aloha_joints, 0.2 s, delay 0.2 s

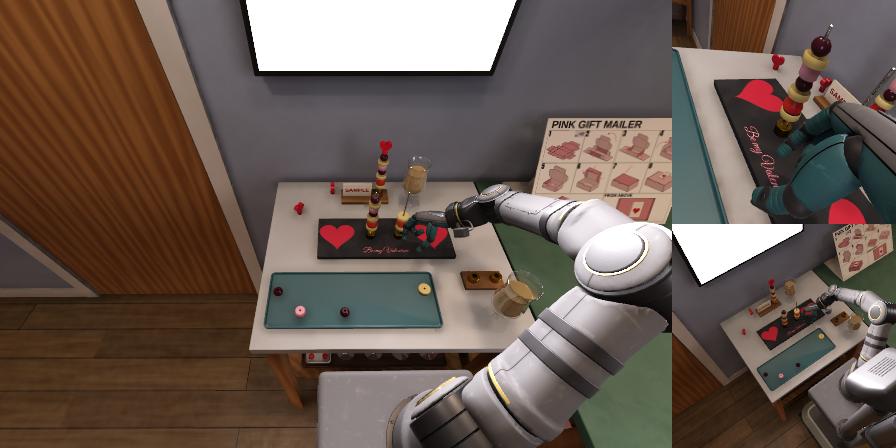R joints 62 42 46 102 20 49 -67, 465 -38 96, -25 33 -91, 79 62 1, 21, tips 13 16 105, 13 63 106, 6 37 62. Torso joints 548. Base. Head -1 50. Camera 17 157 697, 65 -1 -76, -1 -100 0
[1.074, 0.734, 0.803, 1.774, 0.352, 0.851, -1.178, 0.26, 0.013, 0.016, 0.105, 0.013, 0.063, 0.106, 0.006, 0.037, 0.062, 0.548, 0.000, 0.000, 0.000, -0.012, 0.865]

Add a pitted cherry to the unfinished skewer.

[1.101, 0.624, 0.955, 2.114, 0.411, 0.710, -1.282, 0.26, 0.013, 0.016, 0.105, 0.013, 0.063, 0.106, 0.006, 0.037, 0.062, 0.548, 0.000, 0.000, -0.001, -0.013, 0.865]
